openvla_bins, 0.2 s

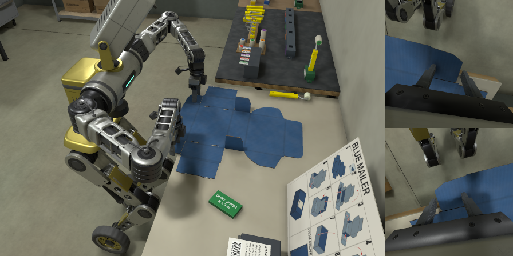R -69 73 1220, 3 71 71, 25 -69 68, 60. L 19 -154 1472, 0 78 62, 25 -60 76, 61. Base. Camera 1658, -1 -75 -66

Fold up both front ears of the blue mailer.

129 126 131 128 128 128 139 127 131 126 128 128 127 139 128 128 128
